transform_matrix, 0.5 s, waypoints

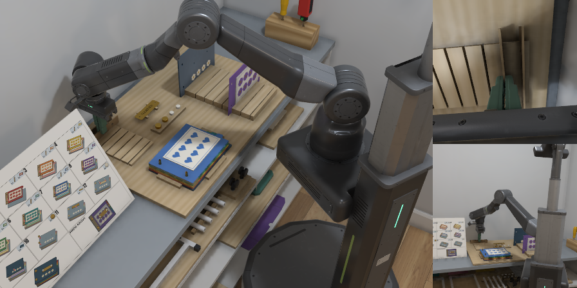R 475 555 849, 0 0 -100, 87 49 0, 2. Base. Camera -764 841 1961, 63 -35 -69, -49 -87 -1
matrix: -0.490 0.872 -0.002 0.475 0.872 0.490 -0.005 0.555 -0.003 -0.004 -1.000 0.849; gripper: 0.002
base: 0.000 0.000 0.000

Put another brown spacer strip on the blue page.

matrix: -0.156 0.986 -0.065 0.430 0.987 0.159 0.031 0.517 0.040 -0.059 -0.997 0.896; gripper: 0.000
